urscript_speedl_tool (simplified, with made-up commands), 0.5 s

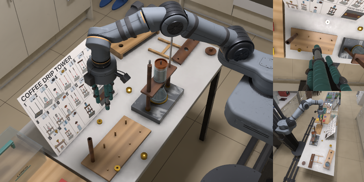R -114 1106 941, 1 100 0, -31 0 95, 40. Base. Camera 1369, 0 74 67, 100 0 0

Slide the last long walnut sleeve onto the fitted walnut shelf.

speedl(in_tool([0.145, -0.129, 0.080, 0.00, 0.00, 0.00]), a=5)
rq_move(175)
set_base([0.000, 0.000, 0.000])
